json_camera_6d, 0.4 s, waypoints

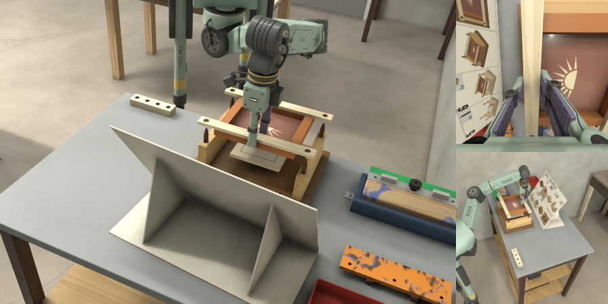R 62 -37 1072, -6 79 61, 40 -54 74, 25. Base. Camera 792, 6 -78 -62
{"arm": {"position": [0.062, -0.037, 1.072], "rotation": [-0.915, -0.293, 0.279, 0.399, -0.544, 0.738], "gripper": 0.025}, "base": [0.000, 0.000, 0.000]}

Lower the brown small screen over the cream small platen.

{"arm": {"position": [0.062, -0.031, 1.077], "rotation": [-0.914, -0.297, 0.277, 0.401, -0.550, 0.733], "gripper": 0.000}, "base": [0.000, 0.000, 0.000]}
